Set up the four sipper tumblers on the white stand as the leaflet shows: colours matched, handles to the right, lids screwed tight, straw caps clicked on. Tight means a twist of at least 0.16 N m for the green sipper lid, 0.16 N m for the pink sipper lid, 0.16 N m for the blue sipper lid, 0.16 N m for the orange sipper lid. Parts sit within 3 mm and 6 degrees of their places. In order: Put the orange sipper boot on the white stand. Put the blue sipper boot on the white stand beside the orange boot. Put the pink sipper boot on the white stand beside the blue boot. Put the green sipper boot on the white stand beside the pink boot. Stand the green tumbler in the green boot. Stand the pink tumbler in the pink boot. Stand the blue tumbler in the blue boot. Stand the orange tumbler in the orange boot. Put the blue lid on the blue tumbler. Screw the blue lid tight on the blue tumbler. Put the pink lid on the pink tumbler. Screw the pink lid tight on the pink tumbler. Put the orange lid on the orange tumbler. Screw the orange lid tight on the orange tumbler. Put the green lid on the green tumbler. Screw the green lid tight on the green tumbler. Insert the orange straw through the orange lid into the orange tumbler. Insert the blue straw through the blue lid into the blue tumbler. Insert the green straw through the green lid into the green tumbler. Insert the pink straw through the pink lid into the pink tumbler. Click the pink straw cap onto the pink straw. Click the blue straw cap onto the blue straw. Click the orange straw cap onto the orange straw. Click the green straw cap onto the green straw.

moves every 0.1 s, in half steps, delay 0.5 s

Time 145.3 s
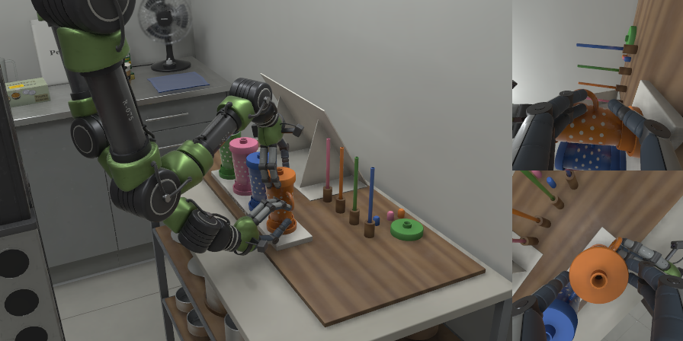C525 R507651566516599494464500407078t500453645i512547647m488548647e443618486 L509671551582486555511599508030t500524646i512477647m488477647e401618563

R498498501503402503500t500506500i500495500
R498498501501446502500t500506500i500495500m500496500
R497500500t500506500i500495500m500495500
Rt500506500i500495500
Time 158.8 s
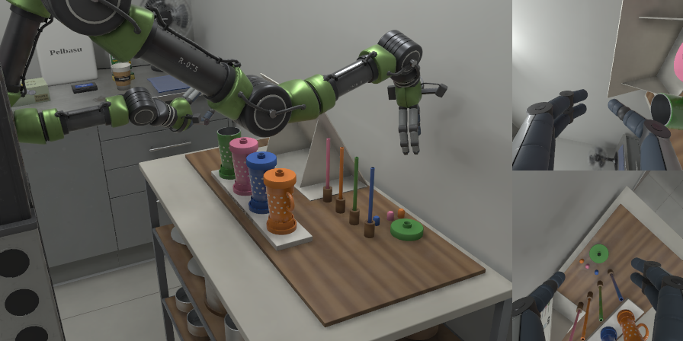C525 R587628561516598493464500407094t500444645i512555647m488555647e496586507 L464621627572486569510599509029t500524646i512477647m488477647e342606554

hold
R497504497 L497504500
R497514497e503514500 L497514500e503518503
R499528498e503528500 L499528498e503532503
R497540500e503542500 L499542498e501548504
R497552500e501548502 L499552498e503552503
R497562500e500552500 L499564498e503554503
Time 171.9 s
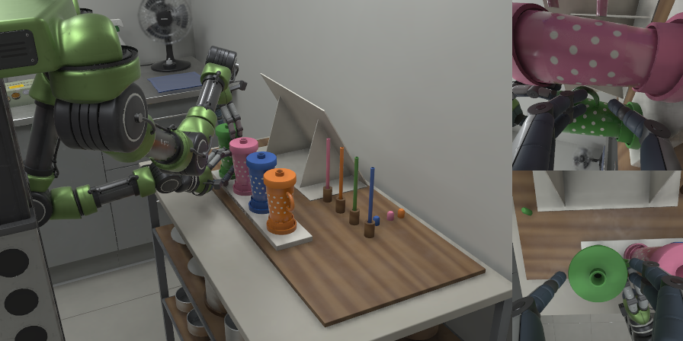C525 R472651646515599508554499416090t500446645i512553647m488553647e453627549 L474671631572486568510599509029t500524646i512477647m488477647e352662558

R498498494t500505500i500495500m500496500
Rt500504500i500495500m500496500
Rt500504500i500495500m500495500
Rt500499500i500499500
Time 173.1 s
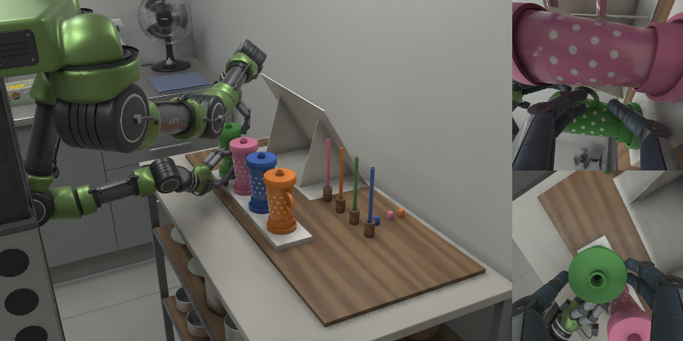C525 R472650646501599517600500494077t500452646i512546647m488546647e461610555 L474671631572486568510599509029t500524646i512477647m488477647e352662558

R497498503502622499500
R498498501503578497500
R500498500503538497500
hold
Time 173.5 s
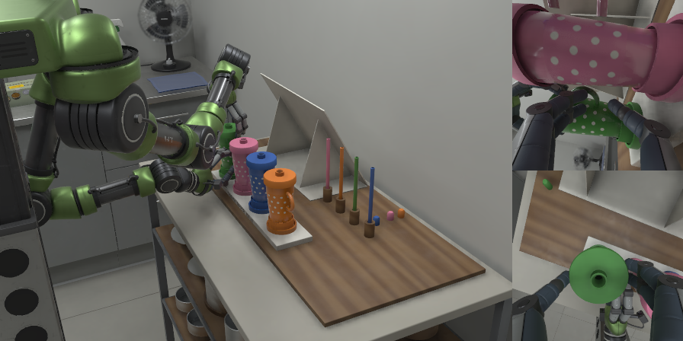C525 R472651646512599511569500428073t500455645i512545647m488546647e455625549 L473671631572486568510599509029t500524646i512477646m488477647e352662558

hold
hold
R497496497t500511499i500491500m500491500
R497496497500500500500t500504500i500496500m500496500 Li500500501
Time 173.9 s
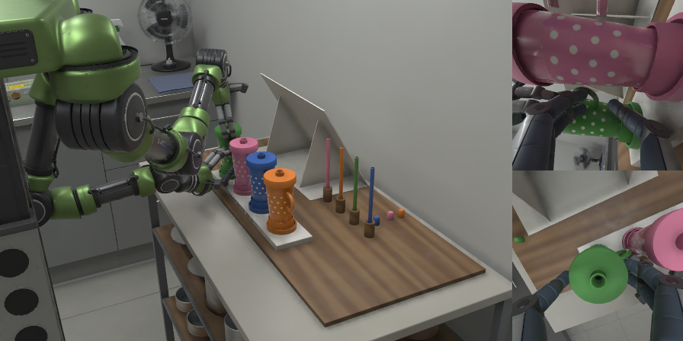C525 R472651646516599501506500400073t500455645i512545646m488546647e448627549 L473671631572486569510599509029t500524646i512477646m488477647e352662558

Rt500499500i500501500m500501500
R499496496500492500500t500498500i500502500m500502500
R499496496500456500500t500497500i500503500m500503500
R499498493500412500500t500496500i500504500m500504500
R502498493500378500500t500493500i500506500m500506500
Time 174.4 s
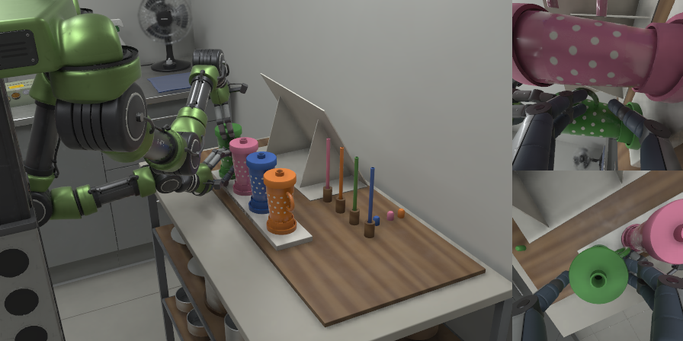C525 R472651647517599501501501400074t500455645i512545647m488546647e447628550 L474671631572486568510599509029t500524646i512477646m488477647e352662558

R501498494501364502500m500504500
R502498496501358502500t500497500
R500496497503358503500
R500496497503362503500
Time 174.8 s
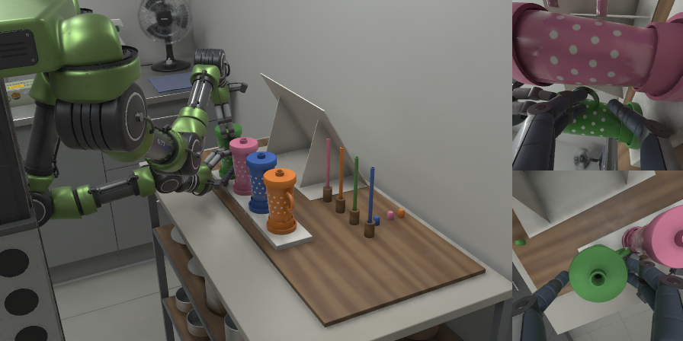C525 R472650646517599502514500401080t500451645i512548647m488548647e448628549 L473671631572486569510599509030t500524646i512477647m488477647e352662558

R500496497503368503500t500503500i500498500m500498500
R499496496501402502500t500505500i500495500m500495500
R498498494500444503500t500505500
Rt500505500i500495500m500495500
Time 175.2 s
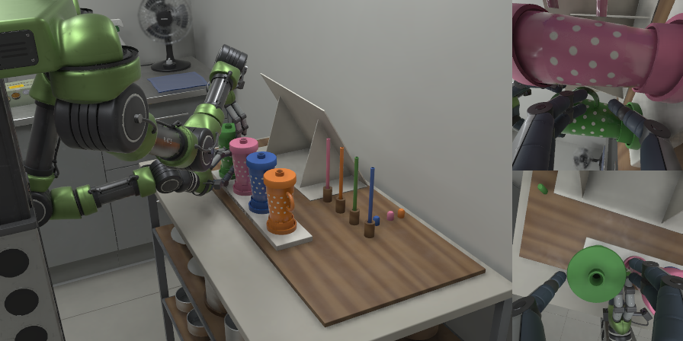C525 R472651646511599512579499438090t500446645i512553647m488553647e455625549 L474671631572486569510599509030t500524646i512477647m488477647e352662558

Rt500505500i500495500m500495500
Rt500505500i500495500m500495500
R499498496500502500500t500501500i500495500m500499500
R497498497500532500500t500504500i500497500m500497500
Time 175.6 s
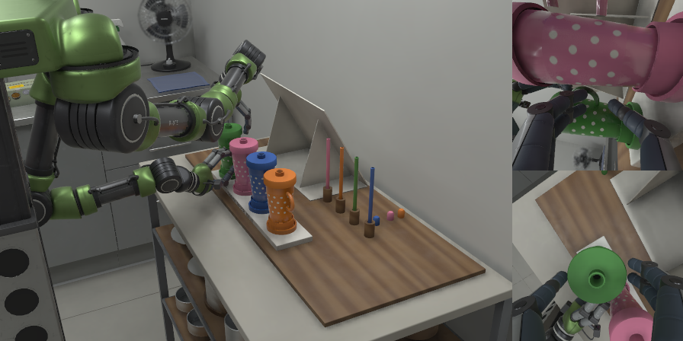C525 R472651646500598517600500502084t500449645i512550647m488550647e461609555 L474671631572486569510599509030t500524646i512477647m488477647e352662558

R497498497500574500500t500510500i500494500m500493500
R495500497500610500500t500515499i500490500m500489500
R495500497500630500500
R493498498503638500500t500515498i500488499m500488499 Li500500499
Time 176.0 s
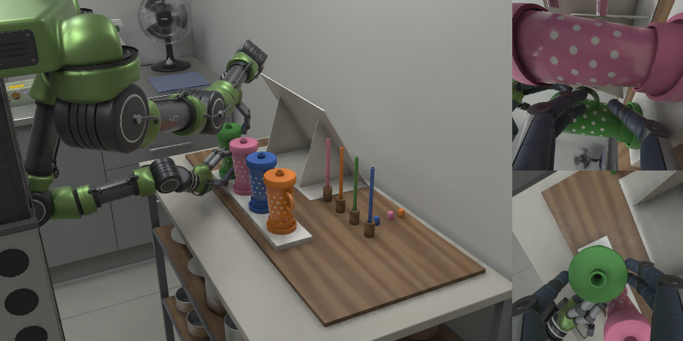C525 R472651646498599517600500507076t500453645i512546647m488546647e462605557 L473671631572486569510599509030t500524646i512477647m488477647e352662558

R494500499503640500500t500514499
R496500501503640500500
R497500503502640499500
R498498501502614499500
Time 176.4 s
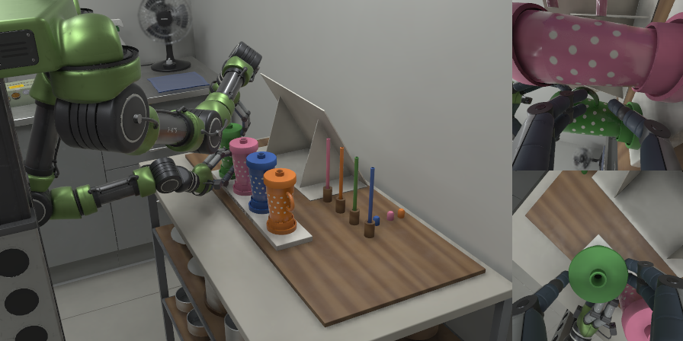C525 R472651646506599515594500466074t500454645i512545647m488545647e460616553 L474671631572486568510599509029t500524646i512477647m488477647e352662558

R497498500503570497500
R499498498
R499498498500510497500
R500498497 Li500500501
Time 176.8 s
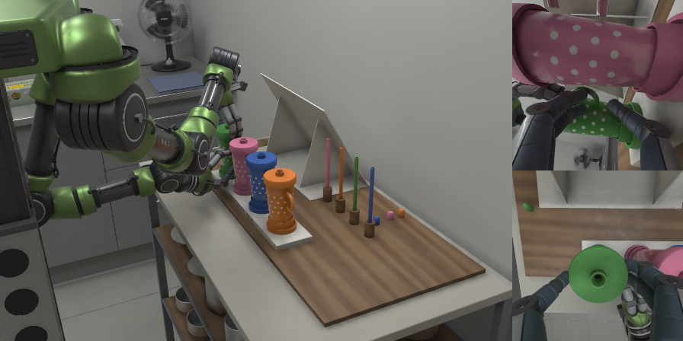C525 R472651646514599506541500409073t500455645i512545647m488545647e452627549 L473671631572486568510599509029t500524646i512477646m488477647e352662558

hold
Rt500510500i500492500m500492500
R497496497t500503500i500498500m500498500 Li500499500
Rt500499500i500501500m500501500
